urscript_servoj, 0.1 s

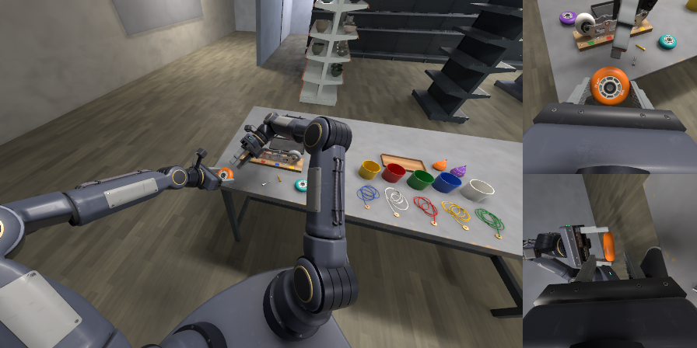R joints 15 47 4 64 33 92 -34, 543 -162 156, -21 85 -48, 22 -44 -87, 52. L joints 3 45 35 98 -21 14 -35, 528 -100 129, 32 -71 -63, -92 -39 -4, 71. Torso joints 489. Camera 45 -35 651, 61 -29 -74, -43 -90 0
servoj([0.2533, 0.8166, 0.0738, 1.1125, 0.5707, 1.6083, -0.5892]) # right
rq_move(135) # right
servoj([0.0448, 0.7936, 0.6193, 1.7148, -0.3695, 0.2478, -0.6111]) # left
rq_move(91) # left
set_torso([0.489])

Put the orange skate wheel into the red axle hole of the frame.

servoj([0.2484, 0.8173, 0.0753, 1.1261, 0.5716, 1.5929, -0.5924]) # right
rq_move(127) # left
